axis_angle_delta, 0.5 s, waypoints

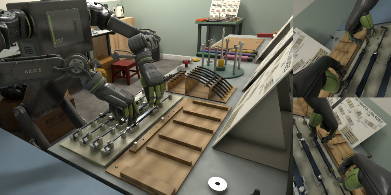R 525 -169 58, 3 3 -100, 86 50 4, 14, tips 15 32 125, 24 62 126, 7 62 126, -10 40 65, -22 39 59. L 523 -13 57, 3 -2 -100, -87 50 -4, 14, tips 15 -33 124, 24 -62 126, 6 -62 125, -10 -40 62, -21 -40 56. Base. Camera 934 -618 420, -52 74 -43, 83 56 -6

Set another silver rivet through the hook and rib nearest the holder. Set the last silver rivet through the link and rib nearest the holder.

right position: 6.1 -3.6 -0.7; rotation: -0.39 -0.92 0.00 0.4; gripper: 1.4; thumb: 0.0 0.0 0.0; index: 0.0 0.0 0.0; middle: 0.0 0.0 0.0; ring: 0.0 0.0 0.0; little: 0.1 0.0 -0.1
left position: 6.2 -2.9 -0.8; rotation: -0.35 -0.93 0.13 0.3; gripper: 1.4; thumb: 0.0 0.1 0.0; index: 0.0 0.0 0.0; middle: 0.0 0.0 0.0; ring: 0.0 0.0 0.3; little: 0.1 0.1 0.4
base: 0.0 0.0 0.0
